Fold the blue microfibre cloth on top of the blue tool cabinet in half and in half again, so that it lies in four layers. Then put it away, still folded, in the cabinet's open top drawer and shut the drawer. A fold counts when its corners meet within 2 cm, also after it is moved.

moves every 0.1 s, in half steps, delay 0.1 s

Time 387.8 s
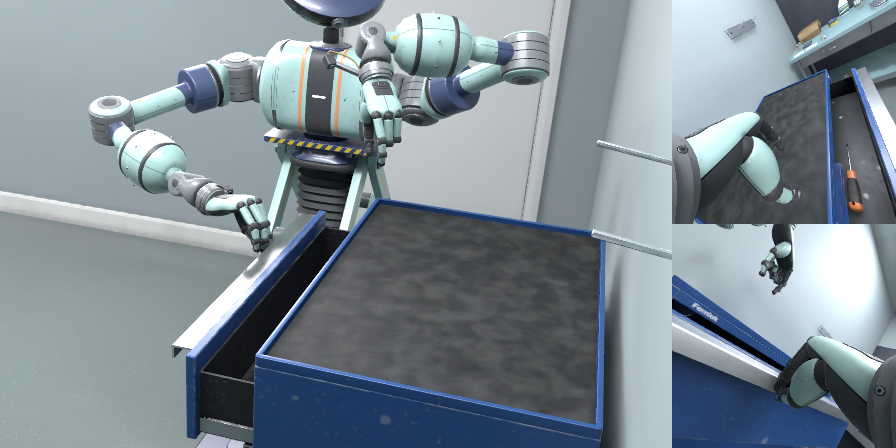C522 R481665625553570453553429453000t513539624i521547624m504549625r488551622e388638717 L527619630502600493474508596037t515489624i515417625m506456574r490460566e601578677

R570500486
R554500491e544504461
R539500497e530490469
R522500500e520490477
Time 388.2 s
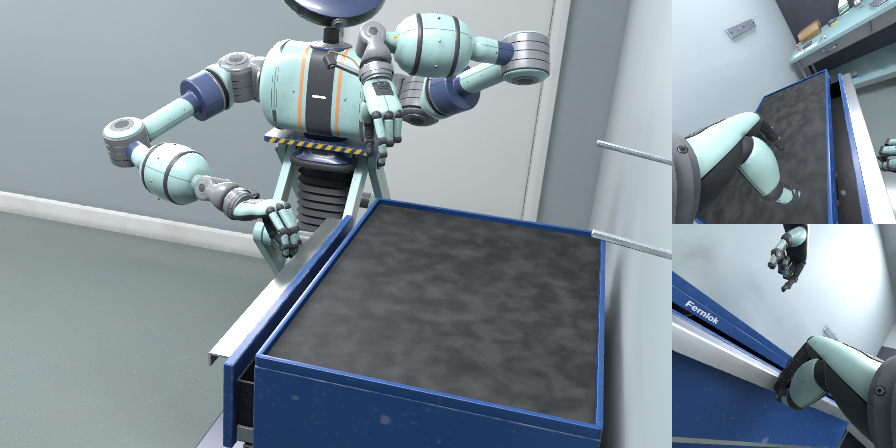C522 R492665622553570453553429453000t514539624i521548624m504549625r488551622e394643713 L527619630502600493474508596037t515489624i515417625m506456574r490460566e601578677

Rt501503499e515494484
hold
hold
R507500505
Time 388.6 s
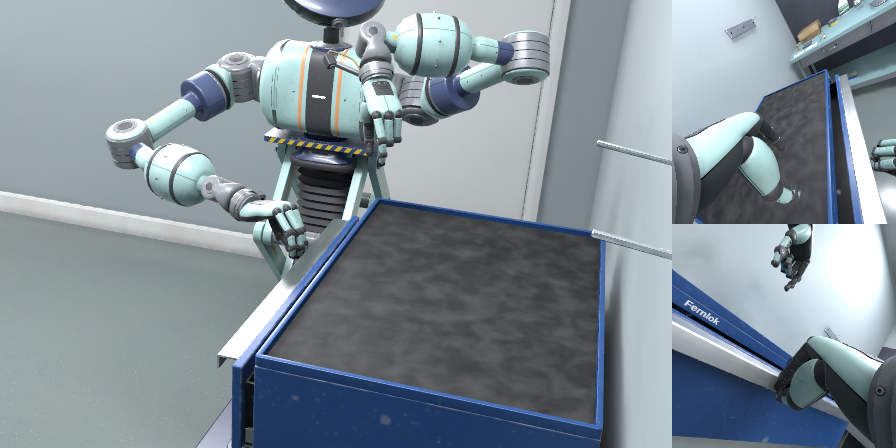C522 R494665621553570453553429453000t514539624i521548624m504549625r488551622e396644712 L527619630502600493474508596037t515489624i515417625m506456574r490460566e601578677

R509500504
R514500502
R518500501
R520500502i501503501
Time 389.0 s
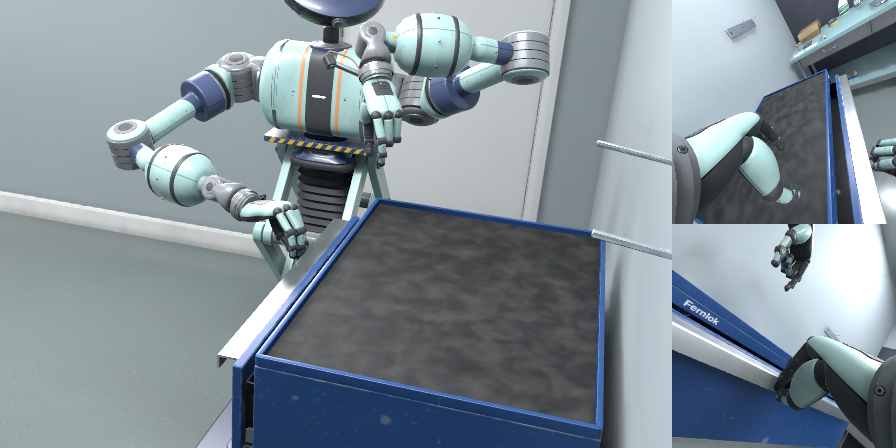C522 R494665621553570452553429453000t513539624i521547624m504549625r488551622e396644711 L527619630502600493474508596037t515489624i515417625m506456574r490460566e601578677

R520502502
R520502502
R520500502
R520500502
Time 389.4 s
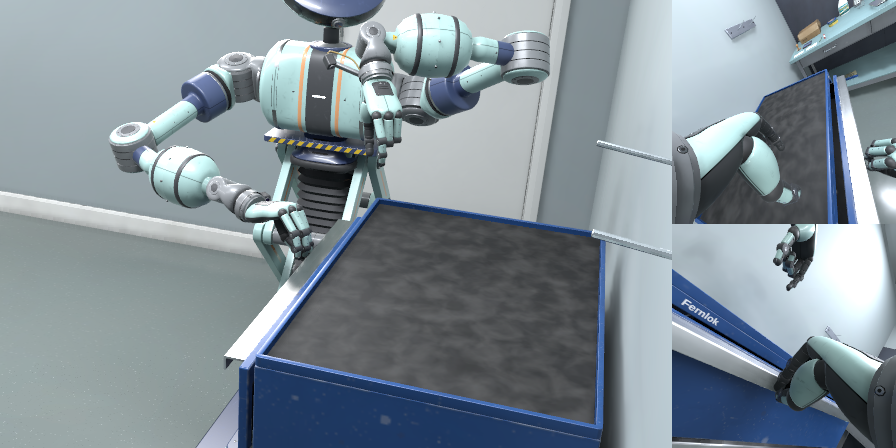C522 R497665620553570452552429453000t513539624i521548624m504549625r488551622e399646710 L527619630502600493474508596037t515489624i515417625m506456574r490460566e601578677

R520500502
R520502504
R518502503
R518500503
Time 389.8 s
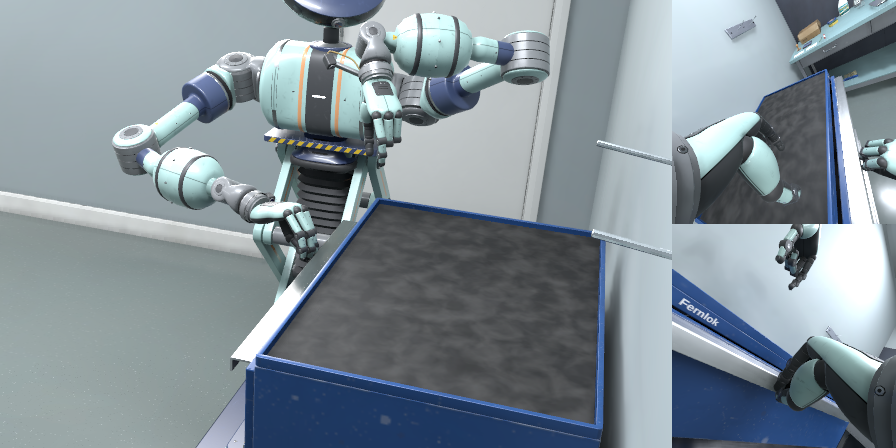C522 R499665619553570452552429453000t513539624i521548624m504549625r488551622e400647709 L527619630502600493474508596037t515489624i515417625m506456574r490460566e601578677

R520500502
R520500502
R518500501
R514500502502500500500
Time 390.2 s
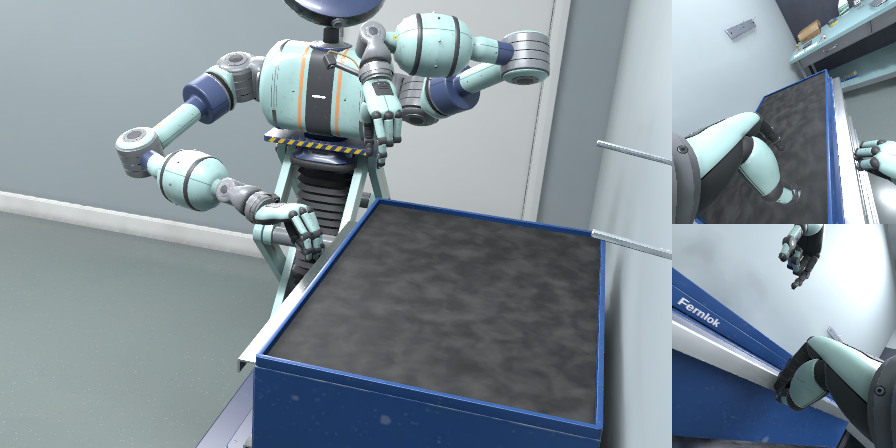C522 R502665619553570453552429453000t514539623i522550625m504549625r488551622e402648708 L527619630502600493474508596037t515489624i515417625m506456574r490460566e601578677

R514500502
R514500502
R514500502
R516502503t500503499i500501500
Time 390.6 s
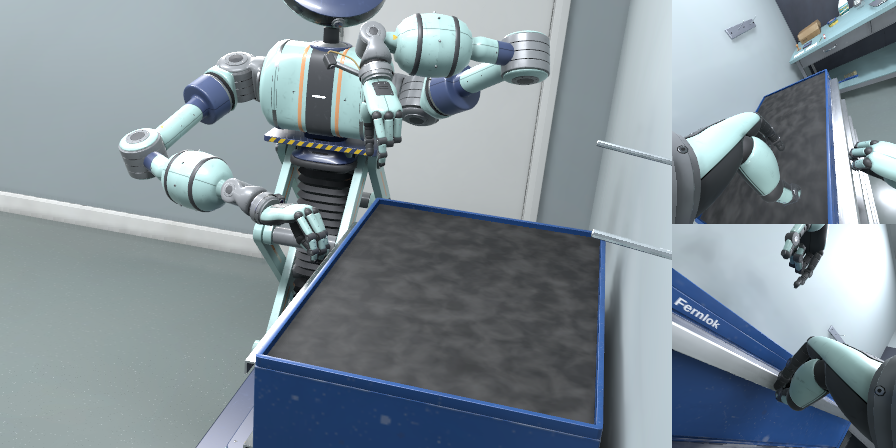C522 R504665618553571453552429453000t514539623i522548624m504549625r488551622e405648707 L527619630502600493474508596037t515489624i515417625m506456574r490460566e601578677

R518502501
R520504502
R520504504
Ri501506503
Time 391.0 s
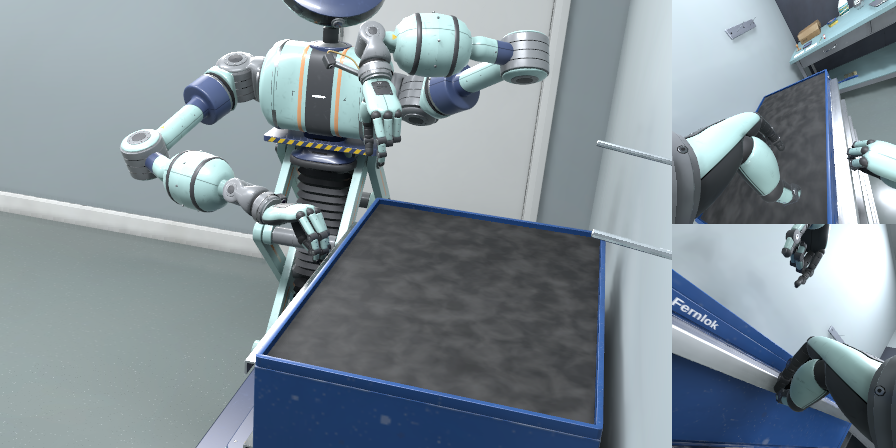C522 R505665618553571453552429453000t512538624i521545622m504549625r488551622e405648706 L526619630502600493474508596037t515489624i515417625m506456574r490460566e601578677

Rt502504499
hold
R513504504t501504499
R494502511t501498500i502513504m499506501r499506500
R470496519t501487500i502524504m500513500r500511500
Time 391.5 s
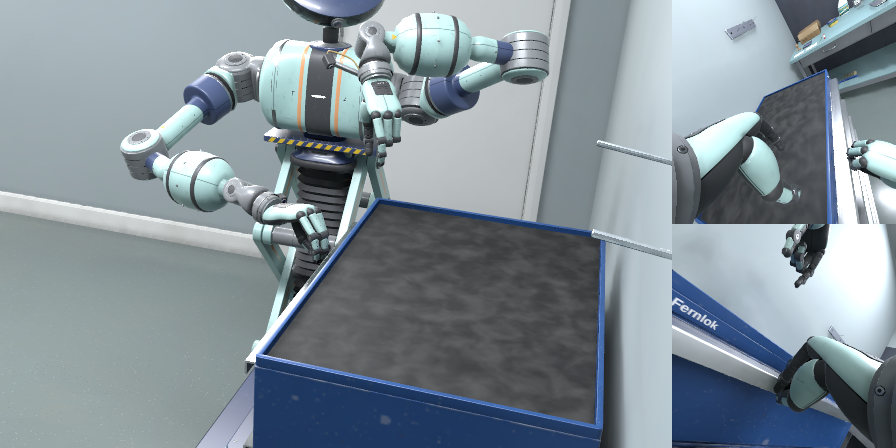C522 R505665618553571453552429453000t512537624i521545623m504549625r488551622e405648706 L526619630502600493474508596037t515489624i515417625m506456574r490460566e601578677

R448484527t501479500i503528502m500523500r500523501
R433472533i500521500r501517500
R431460536t501490500i499511499m500513500r500512499
R434454537t501497500
